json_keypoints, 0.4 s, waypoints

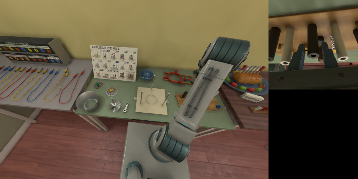R 438 -276 71, -48 -7 -88, 15 -99 0, 31. Base. Camera -4 159 651, 58 7 -81, 12 -99 0
{"arm": {"points": [495.2, -267.1, 175.8, 434.2, -250.2, 70.6, 442.1, -301.1, 70.4]}, "base": [0.0, 0.0, 0.000]}

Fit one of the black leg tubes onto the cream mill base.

{"arm": {"points": [494.2, -267.2, 176.5, 436.0, -261.1, 70.8, 440.5, -290.3, 70.7]}}
